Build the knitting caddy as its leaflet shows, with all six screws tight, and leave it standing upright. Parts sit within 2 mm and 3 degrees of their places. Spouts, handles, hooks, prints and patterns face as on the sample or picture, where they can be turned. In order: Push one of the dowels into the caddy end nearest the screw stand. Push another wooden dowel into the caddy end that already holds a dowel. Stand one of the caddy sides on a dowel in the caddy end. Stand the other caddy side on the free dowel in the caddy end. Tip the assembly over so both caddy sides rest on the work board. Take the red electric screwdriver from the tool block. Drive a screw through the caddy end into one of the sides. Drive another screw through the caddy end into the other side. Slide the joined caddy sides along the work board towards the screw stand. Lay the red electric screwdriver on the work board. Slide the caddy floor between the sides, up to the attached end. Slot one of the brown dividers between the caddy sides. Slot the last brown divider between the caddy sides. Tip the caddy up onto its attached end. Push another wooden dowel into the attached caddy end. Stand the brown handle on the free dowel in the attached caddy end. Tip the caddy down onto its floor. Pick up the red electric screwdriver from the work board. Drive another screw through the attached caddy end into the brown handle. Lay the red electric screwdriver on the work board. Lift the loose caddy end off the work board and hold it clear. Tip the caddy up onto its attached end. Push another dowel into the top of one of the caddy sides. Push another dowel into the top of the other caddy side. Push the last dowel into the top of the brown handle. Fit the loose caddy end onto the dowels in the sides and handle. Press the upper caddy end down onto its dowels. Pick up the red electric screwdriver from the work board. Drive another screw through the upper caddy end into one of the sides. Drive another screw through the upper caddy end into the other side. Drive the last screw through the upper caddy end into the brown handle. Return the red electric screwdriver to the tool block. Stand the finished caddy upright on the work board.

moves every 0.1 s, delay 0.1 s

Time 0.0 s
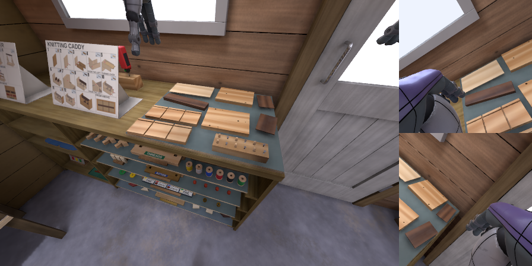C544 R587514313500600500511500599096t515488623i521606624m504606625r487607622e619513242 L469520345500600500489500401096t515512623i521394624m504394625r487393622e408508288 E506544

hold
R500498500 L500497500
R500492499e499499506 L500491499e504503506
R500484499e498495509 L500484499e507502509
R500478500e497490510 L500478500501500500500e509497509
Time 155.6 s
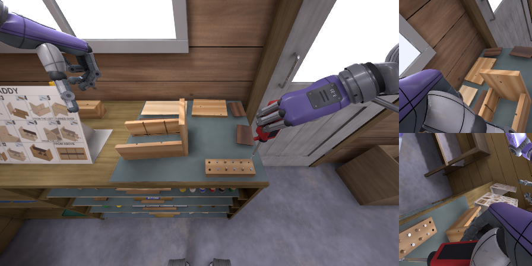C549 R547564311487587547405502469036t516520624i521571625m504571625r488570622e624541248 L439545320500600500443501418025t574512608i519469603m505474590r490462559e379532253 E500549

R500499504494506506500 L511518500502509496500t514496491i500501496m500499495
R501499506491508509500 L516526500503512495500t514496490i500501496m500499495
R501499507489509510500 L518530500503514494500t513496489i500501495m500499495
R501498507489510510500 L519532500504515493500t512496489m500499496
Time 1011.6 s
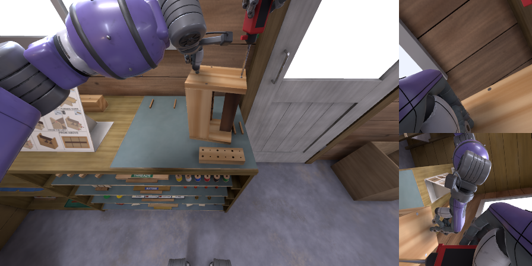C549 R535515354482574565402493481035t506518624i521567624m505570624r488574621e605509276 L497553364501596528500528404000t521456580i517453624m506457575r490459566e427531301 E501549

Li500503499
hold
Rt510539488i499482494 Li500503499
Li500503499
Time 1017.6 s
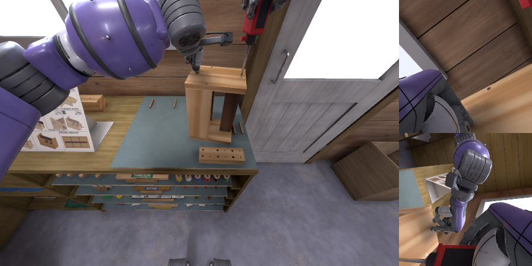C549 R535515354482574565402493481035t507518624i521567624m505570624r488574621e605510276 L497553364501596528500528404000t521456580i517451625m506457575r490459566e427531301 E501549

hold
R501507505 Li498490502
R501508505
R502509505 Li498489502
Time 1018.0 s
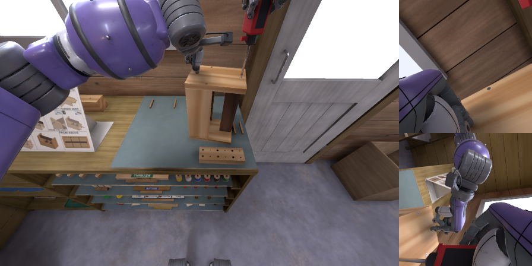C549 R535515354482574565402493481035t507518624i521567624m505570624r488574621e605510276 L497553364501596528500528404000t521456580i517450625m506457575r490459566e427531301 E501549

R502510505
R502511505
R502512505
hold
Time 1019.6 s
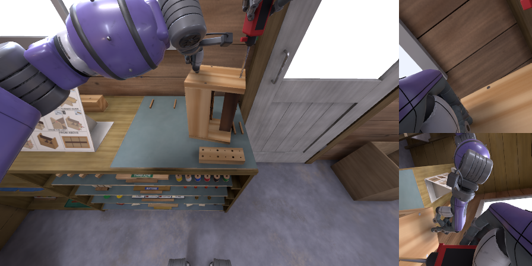C549 R535516354481573566402492481035t506518624i521567624m505570624r488574621e606511276 L497553364501596528500528404000t521456580i516446626m506457575r490459566e427531301 E501549

hold
Li500500499
Rt512539488i500481493r500495499
R501513506 Li500501499
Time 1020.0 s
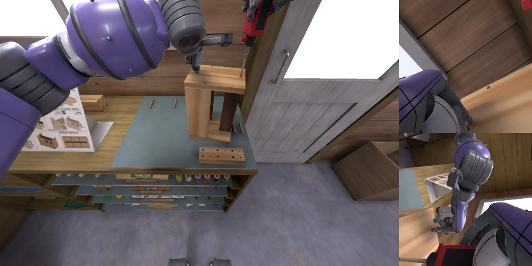C549 R535516354481573566402492481035t506518624i521567624m505570624r488574621e606511276 L497553364501596528500528404000t521456580i516446626m506457575r490459566e427531301 E501549

Li500502499
R501513505t512541486i499484495m499490498r500496500 Li500502499
hold
Li500503499
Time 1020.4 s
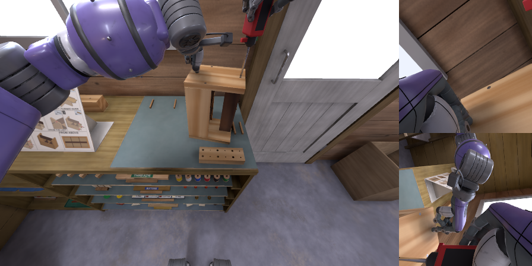C549 R535517354481573566402492481035t506518624i521567624m504570624r488574621e606511276 L497553364501596528500528404000t521456580i516447626m506457575r490459566e427531301 E501549

R501513505
hold
Li500504498
R501513504
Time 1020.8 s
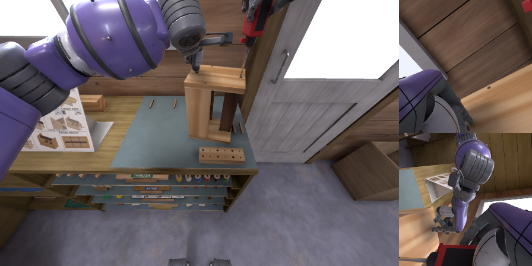C549 R535517354481573566402492481035t506519624i521567624m504571624r488574621e606511276 L497553364501596528500528404000t521456580i516447626m506457575r490459566e427531301 E501549

hold
R501513505 Li501504498
Li501505498
R501513505
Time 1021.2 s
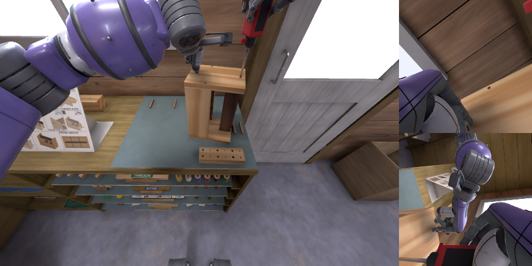C549 R535517354481573566402492481035t506519624i521567624m504571624r488574621e606511276 L497553364501596528500528404000t521456580i516448626m506457575r490459566e427531301 E501549

hold
R501514504
Li501505498
R502514505
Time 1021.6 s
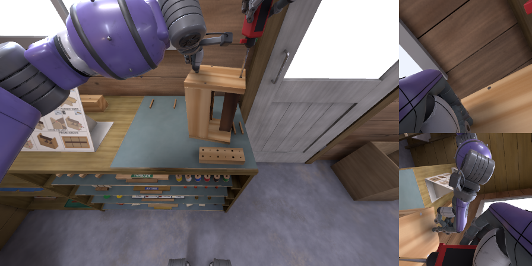C549 R535517354481573566402492481035t505519624i521567624m504571624r488574621e606511275 L497553364501596529500529404000t521456580i517448626m506457575r490459566e427531301 E501549

Li501506498
hold
R501514505
Li501506497
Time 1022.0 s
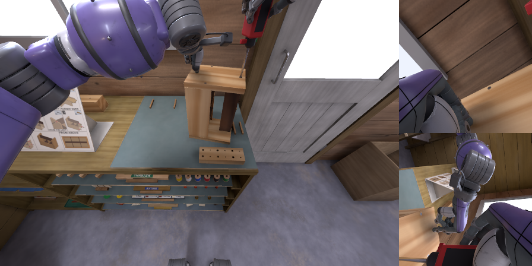C549 R535517354481573566402492481035t505519624i521567624m504571624r488574621e607511276 L497553364501596529500529404000t521456580i517448626m506457575r490459566e427531301 E501549

hold
hold
Li501507497
hold
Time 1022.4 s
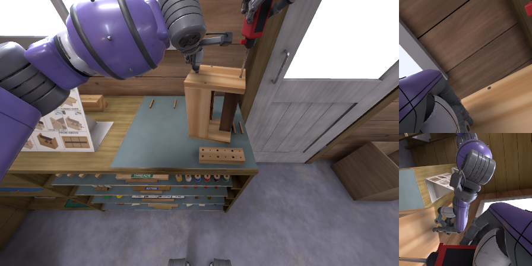C549 R535518354481573566402492481035t505519624i521567624m504571624r488574621e606511276 L497553364501596529500529404000t521456580i517448626m506457575r490459566e427531301 E501549

hold
hold
hold
Li501507497
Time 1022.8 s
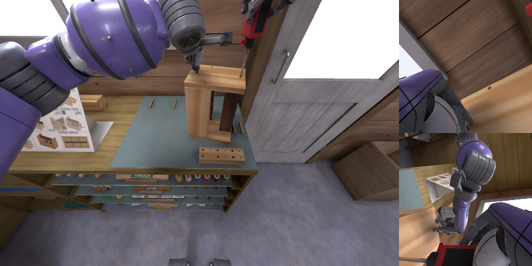C549 R535518354481573566402492481035t505519624i521567624m504571624r488574621e606511275 L497553365501596529500529404000t521456580i517449625m506457575r490459566e427531301 E501549

Li501507497
hold
Li501507497
Li501507497
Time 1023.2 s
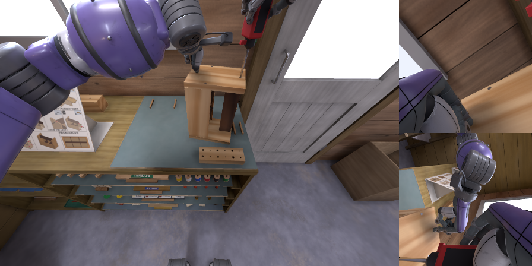C549 R535518354481573566402492481035t505519624i521567624m504571624r488574621e606511275 L497553365501596529500529404000t521456580i517449625m506457575r490459566e427531301 E501549

Li501507497
Li501507497
Li501507497
Li501507497
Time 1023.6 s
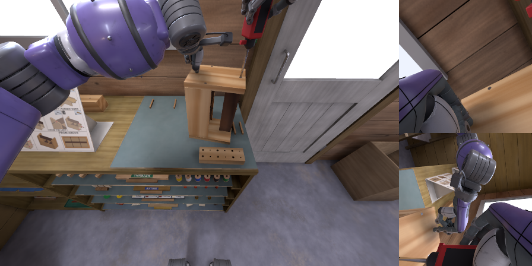C549 R535518354481573566402492481035t505519624i521567624m504571624r488574621e606512275 L497553365501596529500529404000t521456580i517449625m506457575r490459566e427531301 E501549

Li501507497
Li501507497
Li501507497
Li501507497
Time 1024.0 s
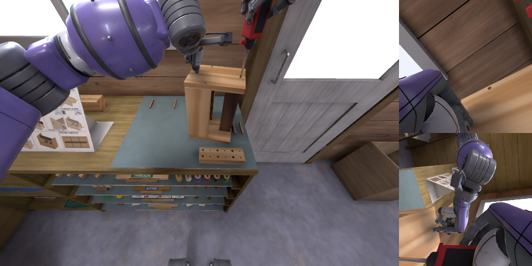C549 R535518354481573566402492481035t505519624i521567624m504571624r488574621e606512275 L497553365501596529500529404000t521456580i517449625m506457575r490459566e427531301 E501549

Li501507497
Li501507497
Li501507497
Li501507497
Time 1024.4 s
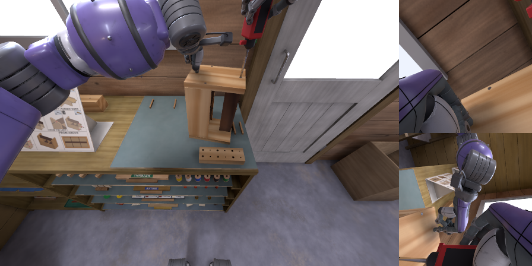C549 R535518354481573566402492481035t505519624i521567624m504571624r488574621e606512275 L497553365501596529500529404000t521456580i517449625m506457575r490459566e427531301 E501549

Li501507497
Li501507497
Li501507497
Li501507497
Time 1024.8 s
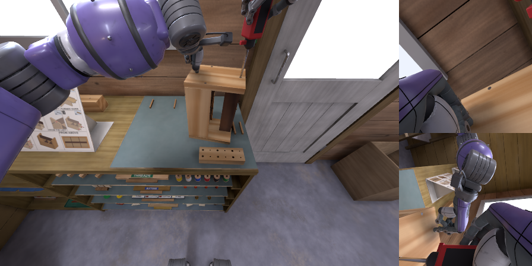C549 R535518354481573566402492481035t505519624i521567624m504571624r488574621e606512275 L497553365501596529500529404000t521456580i517449625m506457575r490459566e427531301 E501549

Li501507497
Li501507497
Li501507497
Li501507497
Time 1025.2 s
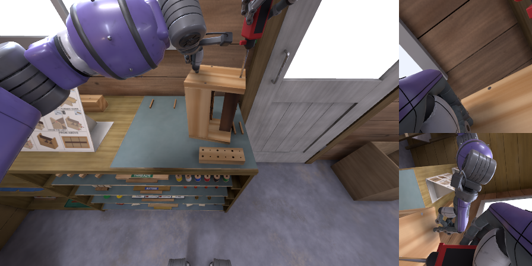C549 R535518354481573566402492481035t505519624i521567624m504571624r488574621e606512275 L497553365501596529500529404000t521456580i517449625m506457575r490459566e427531301 E501549

Li501507497
Li501507497
Li501507497
Li501507497
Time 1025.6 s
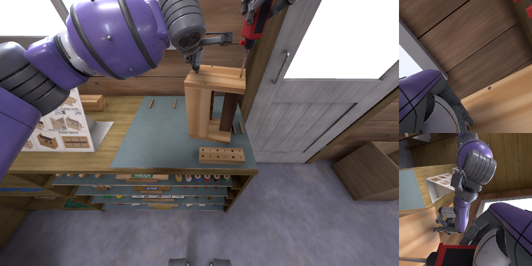C549 R535518354481573566402492481035t505519624i521567624m504571624r488574621e606512275 L497553365501596529500529404000t521456580i517449625m506457575r490459566e427531301 E501549

Li501507497
Li501507497
Li501507497
Li501507497
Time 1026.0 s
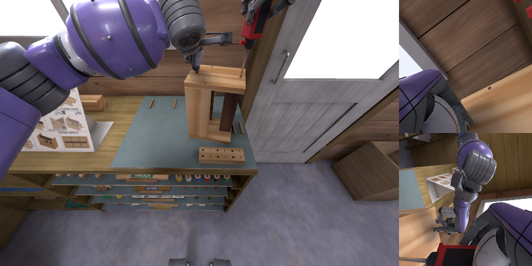C549 R535518354481573566402492481035t505519624i521567624m504571624r488574621e606512275 L497553365501596529500529404000t521456580i517449625m506457575r490459566e427531301 E501549

Li501507497
Li501507497
Li501507497
Li501507497
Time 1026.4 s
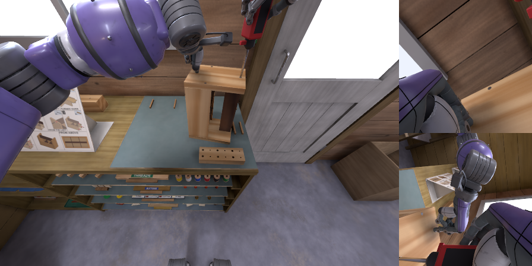C549 R535518354481573566402492481035t505519624i521567624m504571624r488574621e606512275 L497553365501596529500529404000t521456580i517449625m506457575r490459566e427531301 E501549

Li501507497
Li501507497
Li501507497
R502512504 Li501507497
Li501507497
R501513504 Li501507497
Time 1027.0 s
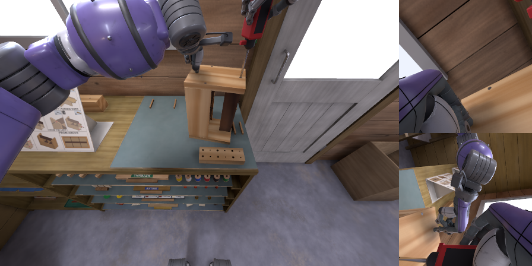C549 R535518354481573566402492480035t505519624i521567624m504571624r488574621e607512275 L497553365501596529500529404000t521456580i517449625m506457575r490459566e427531301 E501549

R501514505
hold
R502515505
hold
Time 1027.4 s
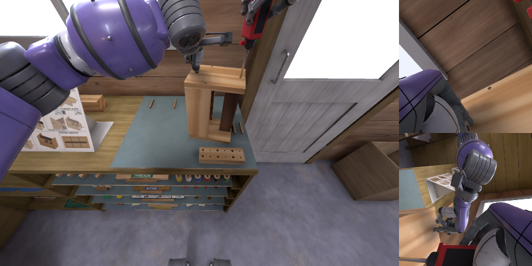C549 R535518354481573566402492480035t504519624i521567624m504571624r488575621e607512275 L497553365501596529500529404000t521456580i517449625m506457575r490459566e427531301 E501549

hold
hold
hold
hold
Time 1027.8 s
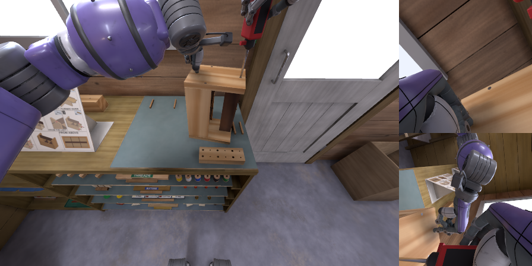C549 R535518354480573566402492480035t504519624i521567624m504571624r488575621e607512276 L497553365501596529500529404000t521456580i517449625m506457575r490459566e427531301 E501549

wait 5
R501515505
R501516505
hold
hold
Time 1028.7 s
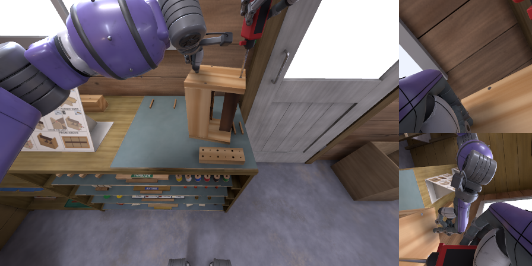C549 R535518354480572566402492480035t503519623i521567624m504571624r488575621e607512276 L497553365501596529500529404000t521456580i517449625m506457575r490459566e427531301 E501549

R502517506 Li501508497
hold
hold
hold
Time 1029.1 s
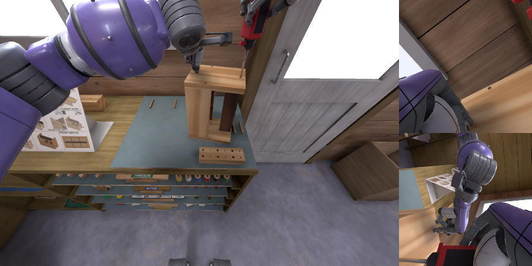C549 R534519354480572566402492480035t503519623i521567624m504571624r488575621e607512276 L497553365501596529500529404000t521456580i517449625m506457575r490459566e427531301 E501549

hold
hold
hold
hold
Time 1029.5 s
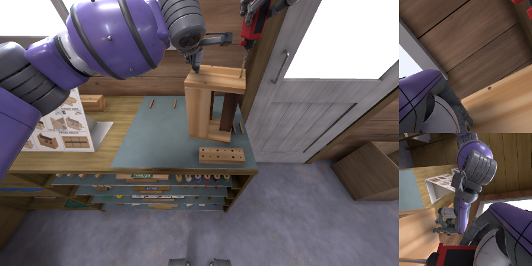C549 R534519354480572566402492480035t503519623i521567624m504571624r488575621e607512276 L497553365501596529500529404000t521456580i517449625m506457575r490459566e427531301 E501549

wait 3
R503516506
R502515506
R502512505
R501510505
R501508504
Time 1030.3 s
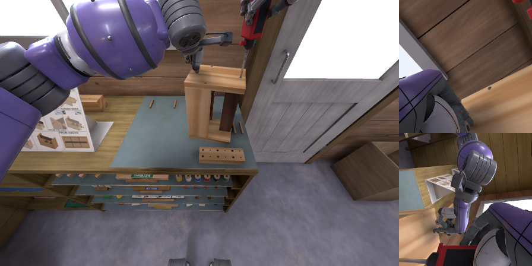C549 R534518354481573566402492480035t504519624i521567624m504571624r488575621e606512276 L497553365501596529500529404000t521456580i517450625m506457575r490459566e427531301 E501549

R500505503 Li501507497
R500503503e498495500
R500501503e498495500
R499497502t510539487e497494501 L500511499
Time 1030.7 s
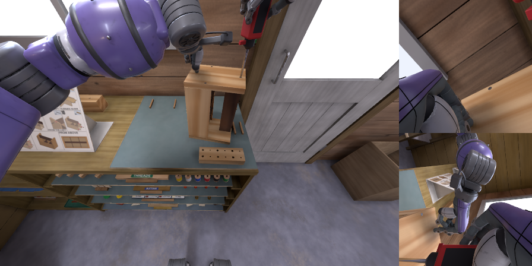C549 R534517354482574565402493481036t507519624i521568624m504571624r488574621e606510275 L497553364501596528500528404000t521456580i517450625m506457575r490459566e427531301 E501549

R499494501e497494501 L500507499i501506498
R499488500 L500501499i501505498
R500483499t506538487i499480494 L500494498
R500481499 L500486499i500501499
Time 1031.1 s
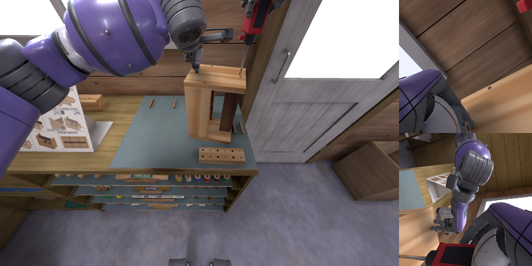C549 R534513353483575565402494482036t510519624i521569625m504571625r488573621e604507275 L497552364500597526500526403000t521456580i518456623m506457575r490459566e428529301 E501549

R499482500t503538486i499479493m501488496 L500484500i499496501
R500486500t502538487 L500488500
R500491500 L500493500i499495502e499494499
R500496500 L500497500i500498501e499494499
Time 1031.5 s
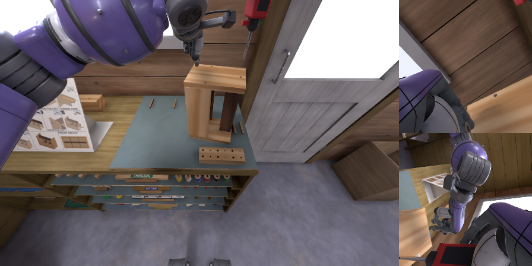C549 R534507353483575565402493482036t509520624i521569625m504572625r488574621e602505276 L497546364500597526500526403000t521456580i518454624m506457575r490459566e428526301 E501549

Rt502538487 Le500498500
Li500499500
hold
R500499500
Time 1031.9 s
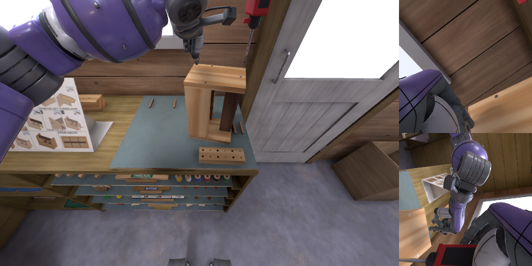C549 R534506353483575565402493482035t506520624i520569625m505572625r488575622e602505276 L497546364500597526500526403000t521456580i518454624m506457575r490459566e428525301 E501549

Rt503537487 Li500498501
R500500499 L500502500i500498501
R500501499
Li499499500
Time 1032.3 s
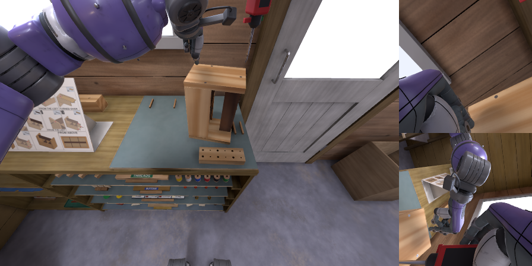C549 R534506353483574565402493482035t505520623i520568625m505572625r488575622e602505276 L497546364500597526500526403000t521456580i518453624m506457575r490459566e428526301 E501549

hold
R500500499
hold
R500500500500501500500 L499498499i500501500
R499499499500504500500 L497492498500501500500
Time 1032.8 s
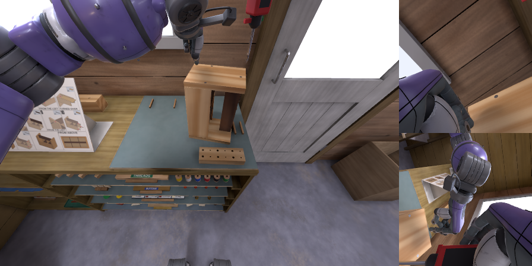C549 R534506353483574565402493482035t505520623i520568625m505572625r488575622e602505276 L497546364500597526500526403000t521456580i517452624m506457575r490459566e428525301 E501549

R499499499500508500500e503493493 L491488494499503500500i500500501
R499499498500512500500 L481487486497506501500
R498499498500516500500 L469491479496509501500
R497499498500518500500t504537488i500481494r501494499 L460498473495512502500
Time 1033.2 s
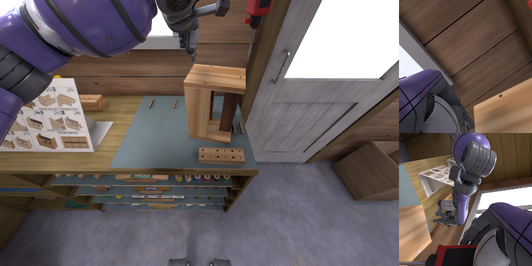C549 R534506353493575566400493496035t504520623i520568625m505572625r488575622e603502273 L491541359501597523493523403000t521456580i517453624m506457575r490459566e419524297 E501549

R497498498500518500500 L456503470494513502500
R498499498500519500500 L453504468494514502500e452506468
R498499498500518500500e496493500 L455504468494514502500e454504464
R498498499500518500500e494497505 L454504468493514502500
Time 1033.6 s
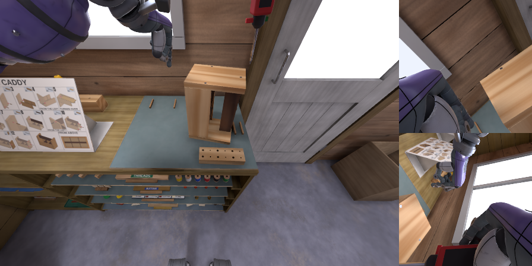C549 R534506352511575566403494524035t503520623i521567625m505572625r489576622e603497271 L473542346502599516474516405000t521456580i517453624m506457575r490459566e399527284 E501549

R497498499500519500500 L454504469493514502500
R497499499500519500500e490495507 L455505469493514502500
R498498499500518500500e489498510 L455504469494513502500
R498499500500518500500e487497511 L458504471494513501500
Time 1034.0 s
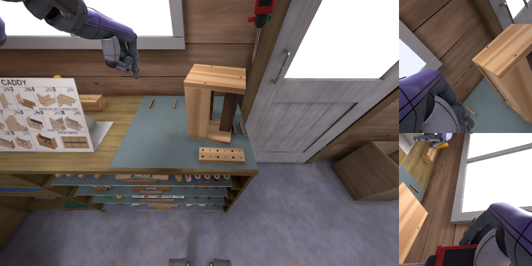C549 R534506352529575560413494549035t503520623i521567625m505572625r489576622e598496274 L453544332501600507455507411000t521456580i517453624m506457575r490459566e385529265 E501549

R498498500501518500500t507537489 L466503476495511501500
R498498500501519500500 L475502483496507501500
R499498499500519500500e482490508 L485501491497504501500
R499499500500518500500e481495512 L494500497
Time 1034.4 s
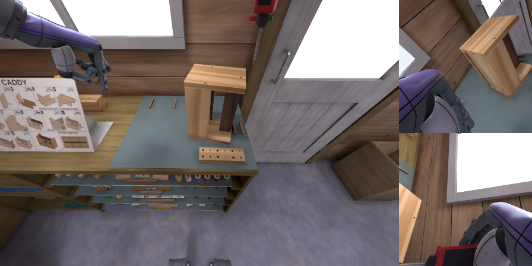C549 R534505351544574551430493571035t503519623i521567625m505572625r489576622e592492278 L440545323500600501443501418000t521456580i517453624m506457575r490459566e380530255 E501549

R498500501500518500500
R498499500500517500500
R498498499500514500500
R499498499500510500500t508537488
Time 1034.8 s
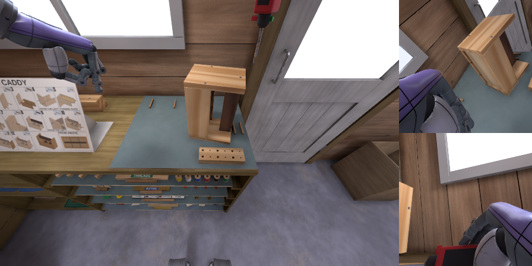C549 R534505351555575537451493587035t503519623i521567625m505572625r489576622e584489281 L439545322500600500442500418000t521456580i517453624m506457575r490459566e379530254 E501549

R500499500500506499500
hold
hold
hold
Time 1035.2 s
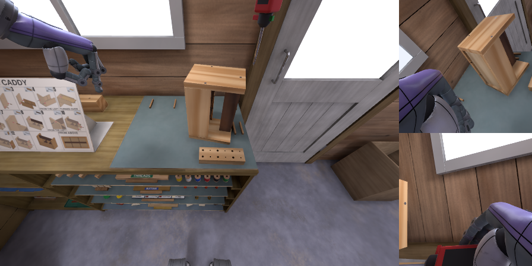C549 R534505351558574533457493590035t504519623i521567625m505572625r489576622e582488282 L440545323500600500442500418000t521456580i517453624m506457575r490459566e379530255 E501549

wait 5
B500501501
B501505503
B503511506
L498500500 B505517510
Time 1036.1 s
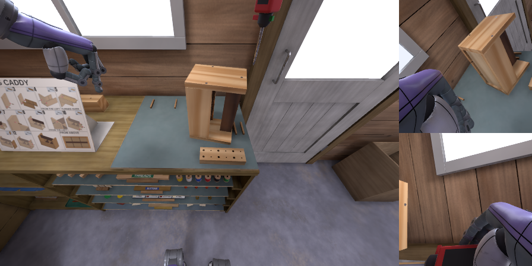C549 R534505351558575533457493590035t504519623i521567625m505572625r489576622e581489282 L439545322500600500443500418000t521456580i517453624m506457575r490459566e379530255 E501549

Rt508537489m500487496 B507522513
B508527516
B508531517
B509534519
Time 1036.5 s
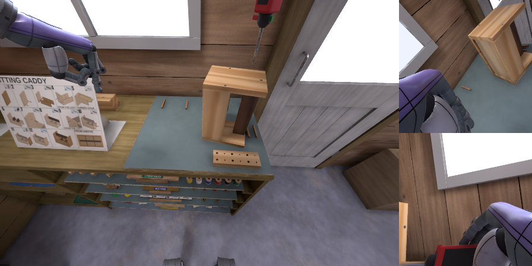C549 R534505351558575533457493590035t505519623i522567625m505571625r489575622e581488282 L439545322500600500443500418000t521456580i517453624m506457575r490459566e379530254 E501549

B509535520
B510536521
B510535521
B509535520
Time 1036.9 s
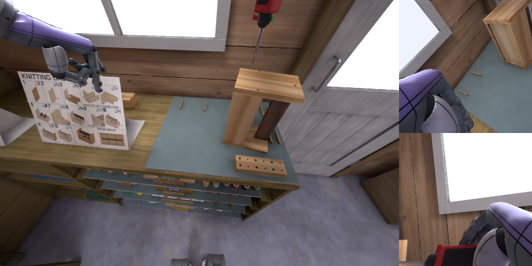C549 R534505351558574533457493590035t505519624i522567625m505571625r489575622e582488282 L439545322500600500442500418000t521456580i517453624m506457575r490459566e379530255 E501549

B508532519
B508530517
B507525515
B506521512
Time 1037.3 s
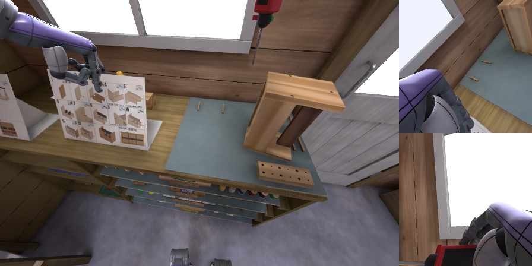C549 R534505351558574533457493590035t505519624i522567625m505571625r489575622e582488282 L440545322500600500442500418000t521456580i517453624m506457575r490459566e380530255 E501549

B504515509
B503509505
B501504502
B502504502
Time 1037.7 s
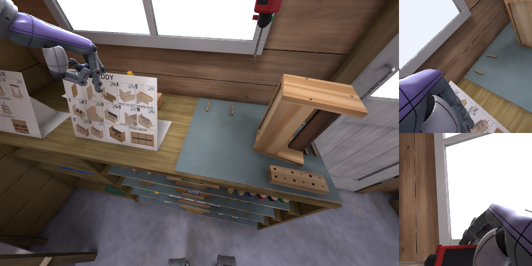C549 R534505351558574533457493590035t505519624i522567625m505571625r489575622e582488282 L440545322500600500442500418000t521456580i517453624m506457575r490459566e380530255 E501549

B504508505
B507514509
R496500501 B510521513
B513527517
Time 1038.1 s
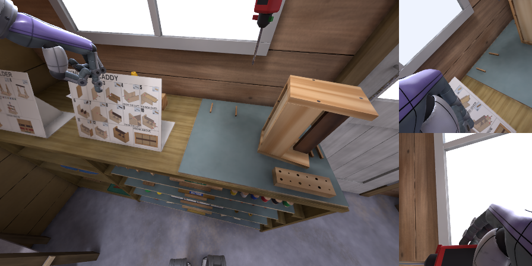C549 R534505351558575533457493590035t505519624i522567625m505571625r489575622e581489282 L439545322500600500443500418000t521456580i517453624m506457575r490459566e379530255 E501549

B515531519
B516533520
B517535522
B517536523
